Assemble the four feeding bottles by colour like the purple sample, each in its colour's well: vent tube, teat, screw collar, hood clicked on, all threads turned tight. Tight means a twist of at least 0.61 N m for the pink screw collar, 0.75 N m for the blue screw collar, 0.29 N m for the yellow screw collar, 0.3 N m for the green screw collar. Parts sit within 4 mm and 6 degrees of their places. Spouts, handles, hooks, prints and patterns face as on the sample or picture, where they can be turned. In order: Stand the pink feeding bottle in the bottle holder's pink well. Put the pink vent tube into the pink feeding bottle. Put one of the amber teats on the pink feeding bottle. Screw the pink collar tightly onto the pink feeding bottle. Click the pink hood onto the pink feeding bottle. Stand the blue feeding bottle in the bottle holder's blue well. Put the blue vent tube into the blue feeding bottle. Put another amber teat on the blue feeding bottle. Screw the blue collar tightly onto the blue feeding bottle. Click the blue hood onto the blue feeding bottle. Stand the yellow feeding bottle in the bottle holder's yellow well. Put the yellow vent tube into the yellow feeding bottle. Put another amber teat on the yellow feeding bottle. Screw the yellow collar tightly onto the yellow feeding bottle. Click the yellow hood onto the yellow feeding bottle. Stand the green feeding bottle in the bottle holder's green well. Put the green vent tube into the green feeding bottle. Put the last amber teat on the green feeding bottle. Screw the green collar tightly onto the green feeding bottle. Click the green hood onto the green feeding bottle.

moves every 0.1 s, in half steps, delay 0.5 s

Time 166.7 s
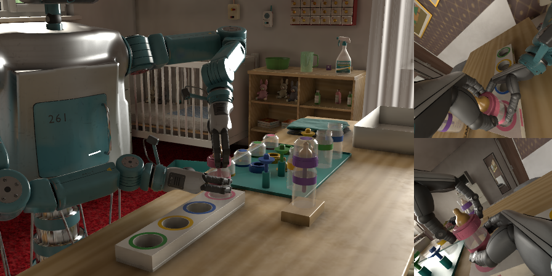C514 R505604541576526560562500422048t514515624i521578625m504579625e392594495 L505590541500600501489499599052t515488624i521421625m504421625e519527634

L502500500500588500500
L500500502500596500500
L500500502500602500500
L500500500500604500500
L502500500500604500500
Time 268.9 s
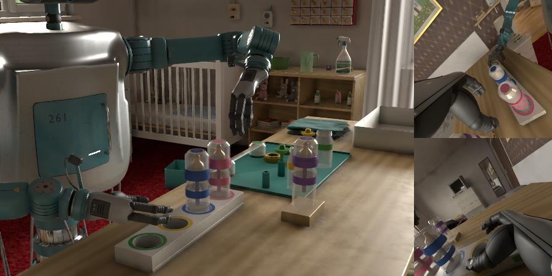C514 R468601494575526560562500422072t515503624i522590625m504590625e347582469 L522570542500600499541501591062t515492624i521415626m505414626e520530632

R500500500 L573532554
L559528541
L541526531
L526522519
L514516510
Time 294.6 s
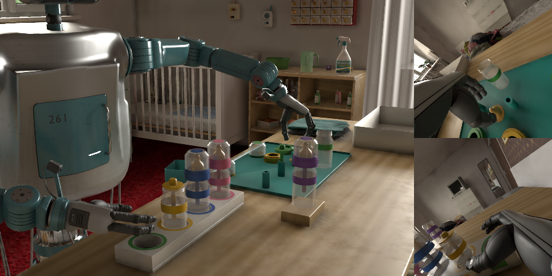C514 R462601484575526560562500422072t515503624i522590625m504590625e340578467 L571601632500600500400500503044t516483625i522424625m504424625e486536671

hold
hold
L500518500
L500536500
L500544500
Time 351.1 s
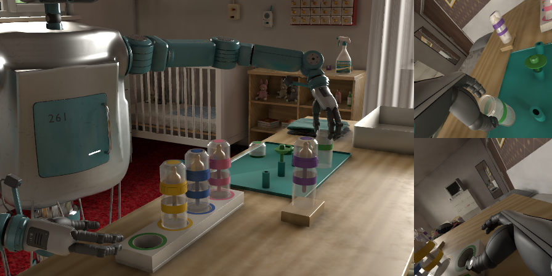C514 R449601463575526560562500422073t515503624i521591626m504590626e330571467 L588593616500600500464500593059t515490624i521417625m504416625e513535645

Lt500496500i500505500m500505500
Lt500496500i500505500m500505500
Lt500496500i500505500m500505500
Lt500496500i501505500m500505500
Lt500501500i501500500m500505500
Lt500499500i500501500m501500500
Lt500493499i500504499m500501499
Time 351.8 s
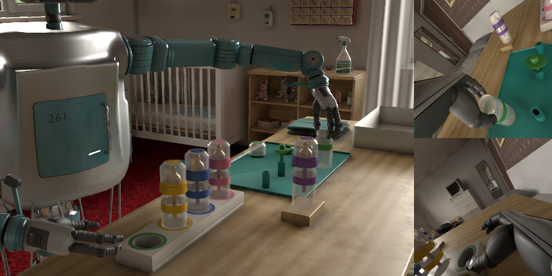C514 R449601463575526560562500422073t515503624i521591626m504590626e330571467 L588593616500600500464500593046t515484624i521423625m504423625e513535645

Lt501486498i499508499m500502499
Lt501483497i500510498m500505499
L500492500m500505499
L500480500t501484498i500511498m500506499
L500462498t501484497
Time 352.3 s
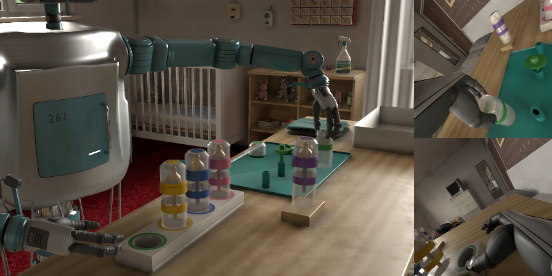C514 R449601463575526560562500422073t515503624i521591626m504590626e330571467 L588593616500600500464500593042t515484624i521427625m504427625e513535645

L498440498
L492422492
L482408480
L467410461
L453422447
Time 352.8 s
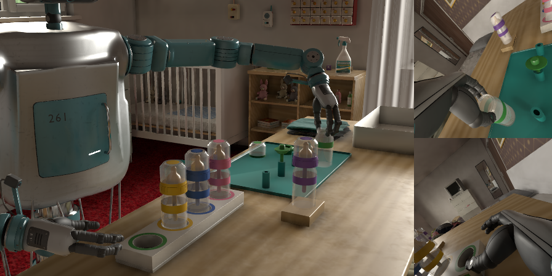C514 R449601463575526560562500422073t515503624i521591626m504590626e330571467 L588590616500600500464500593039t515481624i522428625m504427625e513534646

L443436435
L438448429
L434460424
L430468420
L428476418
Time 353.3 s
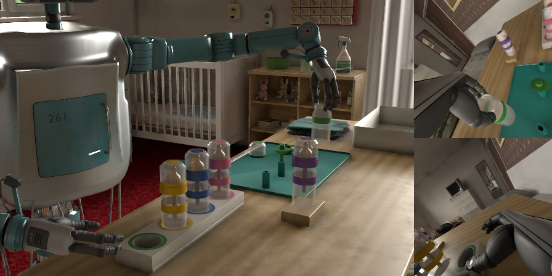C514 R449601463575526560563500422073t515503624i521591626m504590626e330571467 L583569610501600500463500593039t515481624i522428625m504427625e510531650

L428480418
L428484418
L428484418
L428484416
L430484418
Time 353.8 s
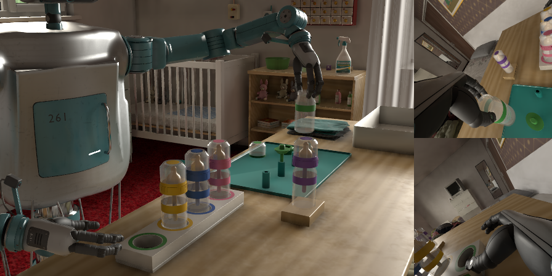C514 R449601463575526560563500422073t515503624i521591626m504590626e330571467 L566557590501600501463500593039t515481624i522428625m504427625e506529655

L430484418
L428484418e531494453
L428484418e533488447
L428484418498502502500e533488439
L430486418e534488427
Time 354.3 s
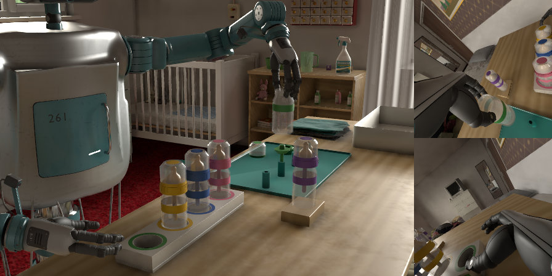C514 R449601463575526560562500422073t515503624i521591626m504590626e330571467 L547553568501600501463500593039t515481624i522428625m504427625e508529652

L430486416e532486419
L428484418e528484413
L428484418e522478406
L428486418
L428486418
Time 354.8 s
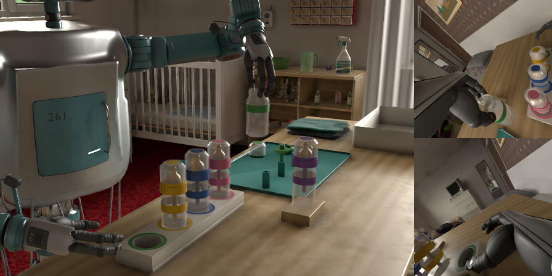C514 R449601463575526560563500422073t515503624i521591626m504590626e330570467 L528549547500600500464500593039t515481624i522428625m504427625e517527639

L428484418
L430484418
L430486418
L428488418
L426492418e468472403
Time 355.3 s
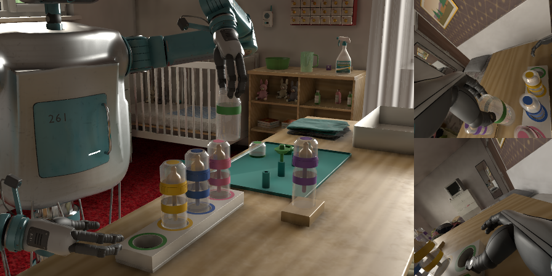C514 R449601463575526560562500422073t515503624i521591626m504590626e330571467 L509545525500600500464500593039t515481624i522428625m504427625e523523615

L428496418
L430506418
L430518418
L436538426
L443560437
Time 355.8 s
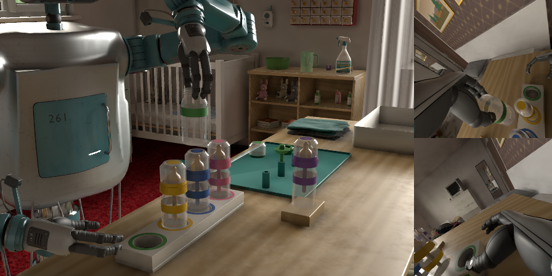C514 R449601463575526560562500422073t515503624i521591626m504590626e330571467 L489541503500600500464500593039t515481624i522428625m504427625e521517587

L459582455e475530457
L479596475
L494602492
L498602500
L500588500
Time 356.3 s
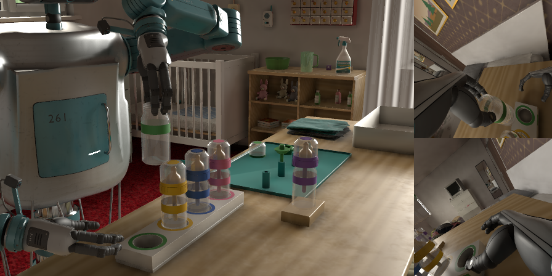C514 R449601463575526560562500422073t515503624i521591626m504590626e330571467 L471547482500600500464500593039t515481624i522428625m504427625e509514563

L500570500
L500548502
L500532502
L500518500
hold
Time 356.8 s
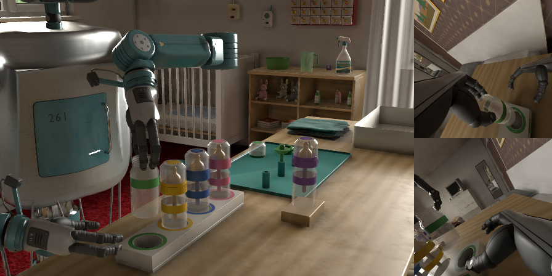C514 R449601463575526560562500422073t515503624i521591626m504590626e330570467 L467572477500600500464500593039t515481624i522428625m504427625e506526557

hold
hold
hold
hold
L502508502e500496500
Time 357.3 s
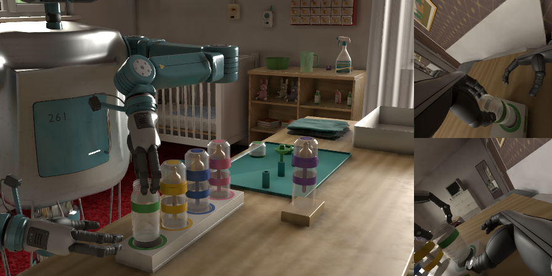C514 R449601463575526560562500422073t515503624i521591626m504590626e330570467 L467582478500600500464500593039t515481624i522428625m504427625e507533557

L504518502
L504524502
L502526500
L500526500
L500526500
L500522500
L500518500t502484497i499511498m500507498
L500510500
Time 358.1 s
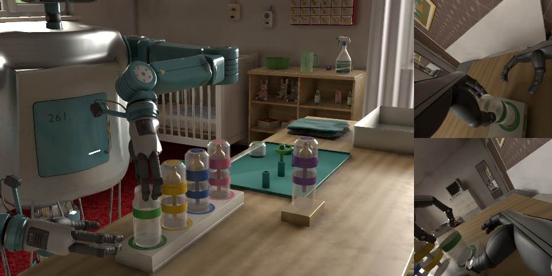C514 R449601463575526560562500422073t515503624i521591626m504590626e330570467 L468586478500600500464500593039t515481624i522428625m504427625e507534557

hold
hold
hold
L500504500t501488498i499508498m501504499
Lt500496500i500503500m500502500
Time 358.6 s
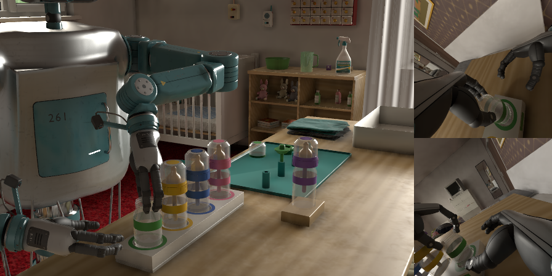C514 R449601463575526560562500422073t515503624i521591626m504590626e330570467 L468592478500600500464500593038t515481624i522428626m504427625e507538557

Lt500501500i500499500m500499500
L500502500t500501500m500498500
L500490500t500501500i500498500m500498500
L502474502t500502500i500497500m500497500
L504450504t500504500i500494500m500495500
L508432510t499503500i500495500m500496500e508458506
L521426529t499501500i500497500e521452527
L535426549t499499500
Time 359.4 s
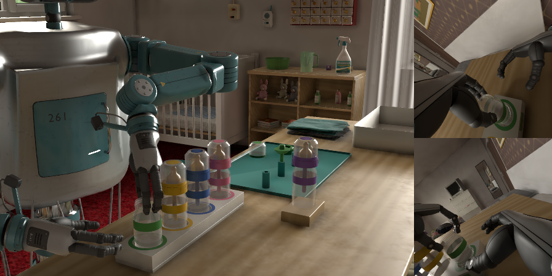C514 R449601463575526560562500422073t515503624i521591626m504590626e330570467 L467592478500600500464500593042t516483625i521427626m504426625e507539557

L548440569
L556458579502500500500
L562476585i500501500
L564488588e540494603
L564496590e531496609
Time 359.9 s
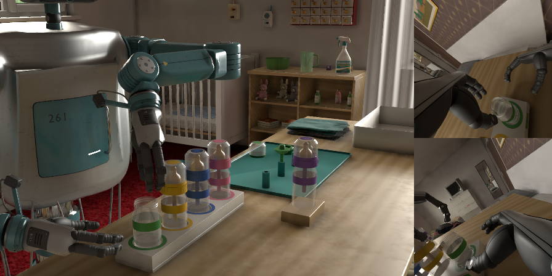C514 R449601463575525560562500422073t515503624i521591626m504590626e330571467 L470579481500600500464500593050t516486625i521421626m504421625e509531560

L564500588
L562504587
L562508589
L562510587
L564508588
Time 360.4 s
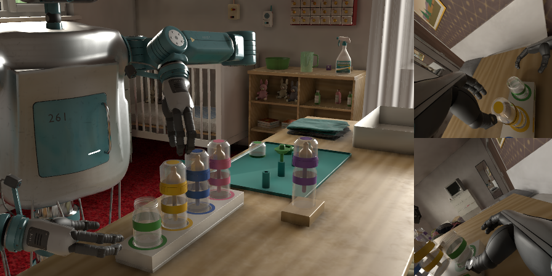C514 R449601463575526560563500422073t515503624i521591626m504590626e330571467 L485569501500600500464500593049t515485625i521421626m504421625e521526583

L564508588
L562510589
L562508587
L564508588
L564508588
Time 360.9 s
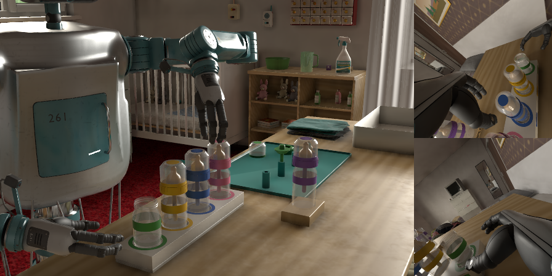C514 R449601463575526560563500422073t515503624i521591626m504590626e330570467 L501570525500600500464500593049t515485625i521422626m504421625e524529614

L564510590
L564510590
L564510588e451504559
L562512587e455508545
L562516585
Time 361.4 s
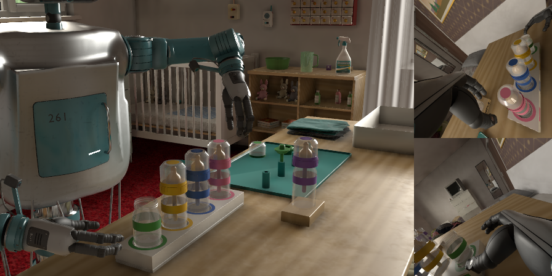C514 R449601463575525561563500422073t515503624i521591626m504590626e330570467 L518572548500600500464500593049t515485625i521422626m504421625e514531644

L562522587
L560528585
L556534577
L548542567
L535544549
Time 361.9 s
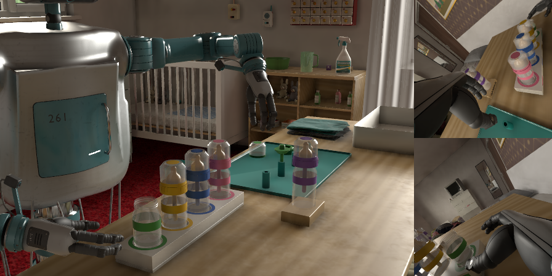C514 R449601463575526560562500422073t515503624i521591626m504590626e330571467 L535575572500600500464500593049t515485625i521422626m504421625e500531661

L521542533
L512534516
L506524506
hold
hold
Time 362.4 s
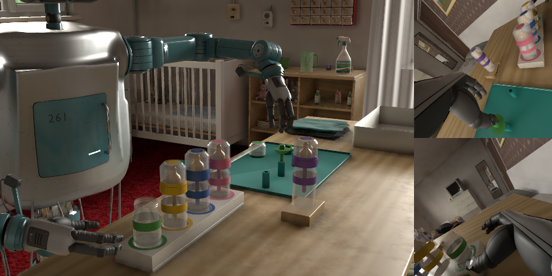C514 R449601463575526560562500422073t515503624i521591626m504590626e330571467 L550583593500600500464500593049t515485625i521422626m504421625e493531667

L498500500
hold
hold
hold
L500506498t500494500i500506500m500506500
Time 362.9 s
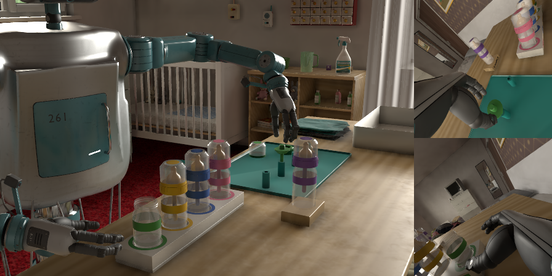C514 R449601463575526560562500422073t515503624i521591626m504590626e330571467 L553590598500600500464500593049t515485625i521422626m504421625e493532667

L500512498t500489500i500512500m500512500
L500516500t500488500i500512500m500512500
L500514500t500496499i500503499m500501499e498508502
L500514500t501491498i500506498m500502499
L500512500t500497500i500502500m500502500
L500512500t500497500i500504500m500503500
L500510500t500494498i499506499m500504499
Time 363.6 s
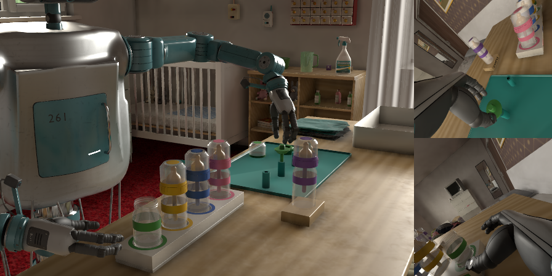C514 R449601463575526560562500422073t515503624i521591626m504590626e330571467 L553592597500600500464500593039t515481625i521427626m504426626e494532666

L500510500t499500500i500501500m500501500
L500508500t500502501i500498501
L500506500
hold
Li500499500
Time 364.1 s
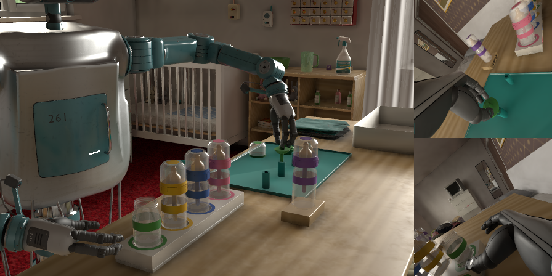C514 R449601463575526560562500422073t515503624i521591626m504590626e330571467 L553595597500600500464500593022t515471624i521435625m504433625e494533666

hold
hold
Lt500494500i500506500m500505500
hold
Lt500497500i500506500m500505500
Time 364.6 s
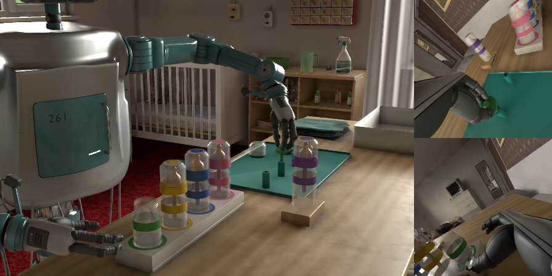C514 R449601463575526560562500422073t515503624i521591626m504590626e330571467 L553597597500600500464500593022t515472625i521435626m504434625e494533666

Lt500500499i500501499m500505500
Lm500505500
Lm500505500
Lm500505500
Lt500499500m500500499
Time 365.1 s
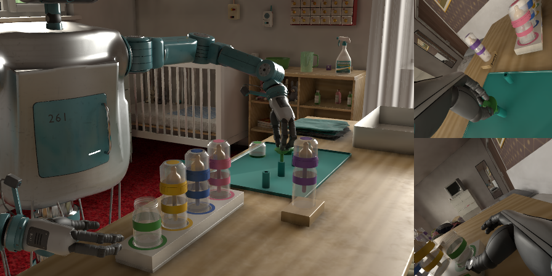C514 R449601463575526560562500422073t515503624i521591626m504590626e330571467 L553597598500600500464500593015t515469625i521439626m504438625e494533666

Lt500494499i500502499m500500499
Lt501490498i500505499m500501499
L500492500
L500480500t500493498m501504498
L500462500t500495499
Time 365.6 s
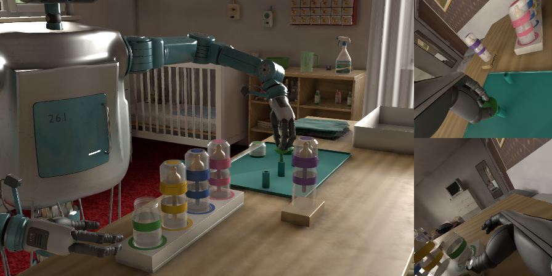C514 R449601463575526560562500422073t515503624i521591626m504590626e330571467 L553597597500600500464500593014t515471624i521439625m504444626e494533666

L500442500
L498420500m500504499
L498402498
L492396488
L481400472t500493498i499503499
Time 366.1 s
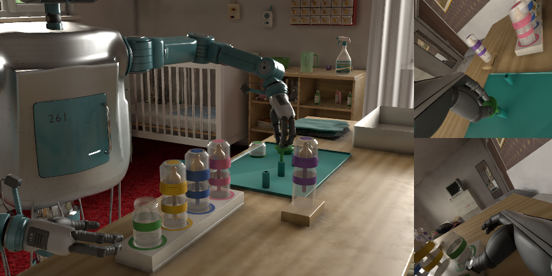C514 R449601463575526560562500422073t515503624i521591626m504590626e330571467 L553594597500600500464500593010t516467624i521441625m504443625e494533666

L467414453t500492498i499504499
L455430437t500493498e524504483
L448446425i500503499
L442458419t500493498i500504499
L438470415t500491497m500504498
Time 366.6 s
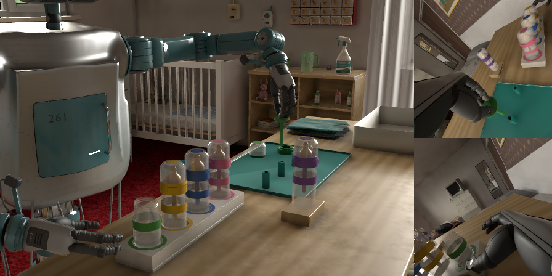C514 R449601463575526560562500422073t515503624i521591626m504590626e330571467 L552571596500600500464500593010t516468624i521442625m504444625e493531667

L438478413i500505498
L438484413
L436488410
L436490410
L436492410
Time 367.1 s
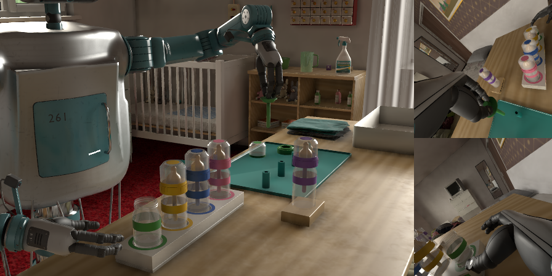C514 R449601463575526560562500422073t515503624i521591626m504590626e330571467 L539555578500600500464500593010t516467624i521442625m504443625e500530661

L436492410
L436492410e542482405
L436492412e534478401
L436492412e526476395
L436492410e519478386
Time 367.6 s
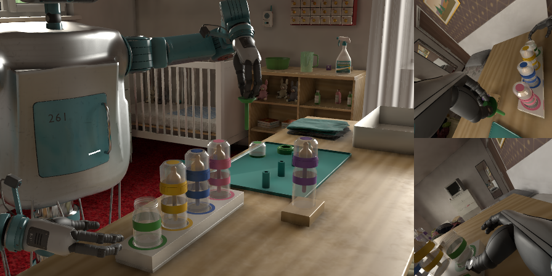C514 R449601463575526560562500422073t515503624i521591626m504590626e330570467 L522551554500600501464499593009t516467624i522442624m504444625e512528647

L436492410t499493498i499503499e509474386
L436492410t499495499i499502499e501478388
L436492412m501503499e491480388
L436494412i500503499e481480390
L436498410
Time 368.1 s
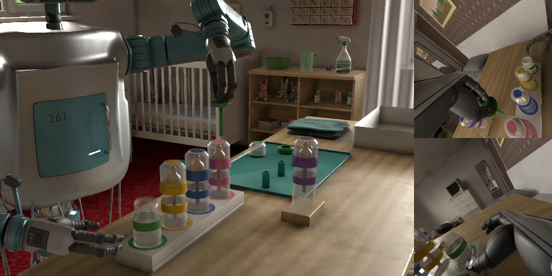C514 R449601463575526560562500422073t515503624i521591626m504590626e330570467 L505549530500600501464499593009t516467624i522442624m504444625e523524620

L436504410
L438512413t500492498m500504498
L440524415t500491498i499504499
L442538419t501491497
L450556431e460516433
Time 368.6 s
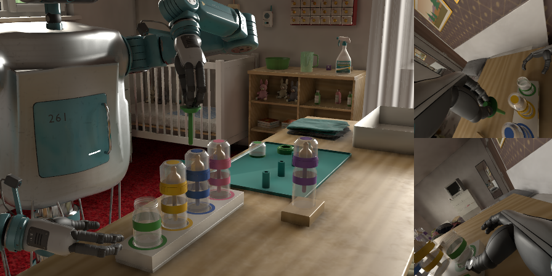C514 R449601463575526560562500422073t515503624i521591626m504590626e330571467 L488547507500600501464499593010t515468624i521442624m504443625e522517590

L461578447i500505498
L477592467m500505498
L490598486
L498588498t500493498i500503499m500504498
L500570502t500495499i500502500m500503499
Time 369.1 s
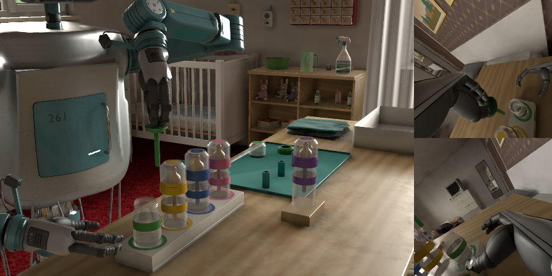C514 R449601463575526560562500422073t515503624i521591626m504590626e330570467 L471554484500600501464499593010t515467624i521442625m504443625e511517564

L500550502
L500532500e500512500
L500518500
hold
L500502500
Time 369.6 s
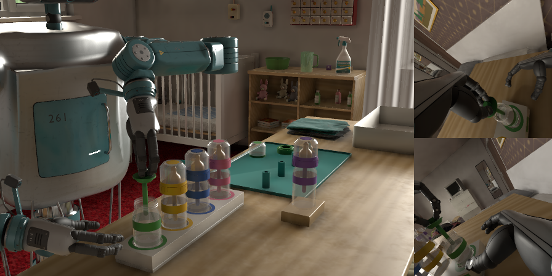C514 R449601463575526560562500422073t515503624i521591626m504590626e330571467 L467577478500600500464500593010t515467624i521442624m504444625e507528556

hold
hold
hold
L502510500
L502520498
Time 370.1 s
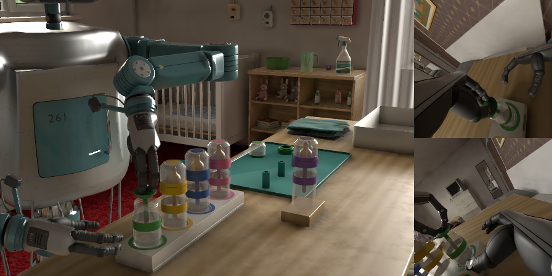C514 R449601463575526560562500422073t515503624i521591626m504590626e330570467 L467583478500600500464500593010t515468624i521442625m504444625e507532557

L500522498
L500516500
L500510500
hold
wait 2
Lt500497499i500502499m500502499
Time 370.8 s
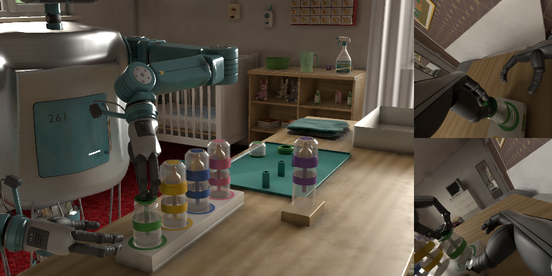C514 R449601463575526560562500422073t515503624i521591626m504590626e330571467 L467586478500600500464500593010t515468624i521442625m504444625e507534557

L500498500t500499500i500501500m500501500
Lt500501500i500499500m500499500
L500496500t500502500i500498500m500498500
L500488502t500502500i500497500m500497500
L500474502t500503500i500496500m500497500
L504450506t500508500i500491500m500488500
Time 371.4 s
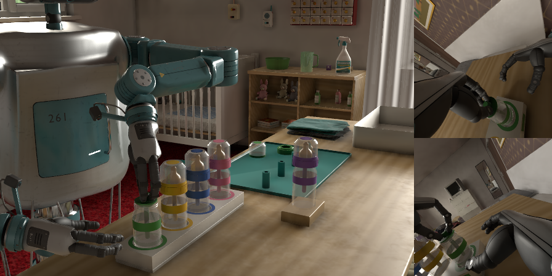C514 R449601463575526560562500422073t515503624i521591626m504590626e330571467 L467587478500600500464500593010t515468624i521442625m504444625e507535557

L512432514500498500500t500513500i500486500m500484499
L527426539500496500500i500487500m500485499e525456535
L541432563500492500500t500506500e537454557
L554450581500488500500m501497500
L560470589500486500500
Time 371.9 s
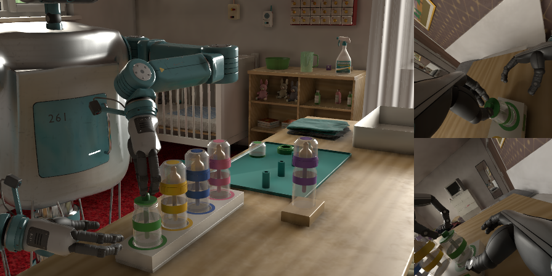C514 R449601463575526560562500422073t515503624i521591626m504590626e330571467 L467583478500600500464500593017t515471624i521438625m504440626e507534557

L562490593502484500500
L564500594502482500500
L564508596502482500500e532504603
L562512595502484500500e524506607
L562514595502484500500e515508612
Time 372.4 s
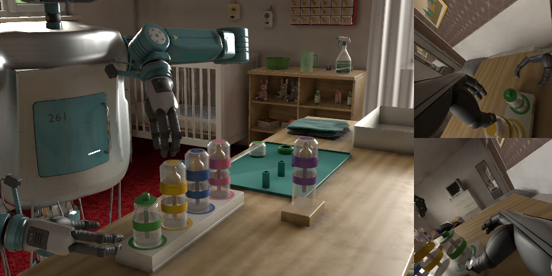C514 R449601463575526560563500422073t515503624i521591626m504590626e330570467 L477567493500600499458501591044t515483624i522424625m504424625e514524568

L562516593502484500500
L562518593502482500500
L562516593500482500500
L562516593500484500500
L562516593502484500500
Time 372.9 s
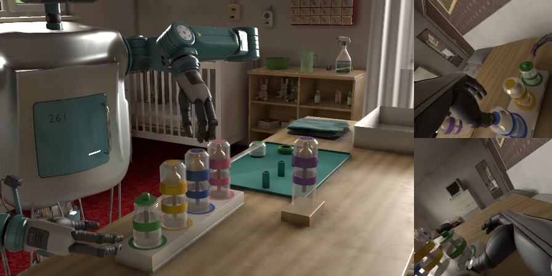C514 R449601463575526560562500422073t515503624i521591626m504590626e330571467 L494567518500600500445500583044t515483624i522424625m504424625e523525594

L564516594502482500500
L564516594500482500500
L562516593500484498500
L562516593502484498500
L562516593502482500500e434504578
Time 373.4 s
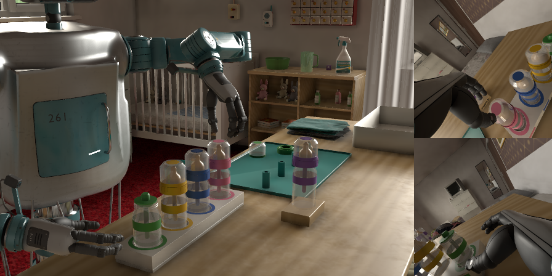C514 R449601463575526561563500422073t515503624i521591626m504590626e330570467 L510572543500600500433500574044t515483624i522424625m504424625e522529626

L564516596500482500500e430506568
L564516596500484500500e433504558
L562516593500484500500e441502545
L562516593500484500500e445502539
L562516593500482500500e455500527
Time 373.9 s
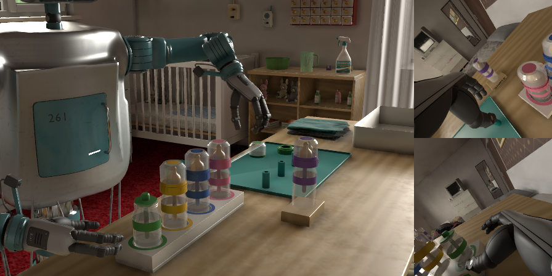C514 R449601463575526560563500422073t515503624i521591626m504590626e330570467 L527576568500600500422500562044t515483624i522424625m504424625e506531654

L562516593502482500500e464500521
L562516593502484500500e470500517
L562514593500484498500e476498513
L562514593500482498500e482500510
L562516593500482500500e492502504
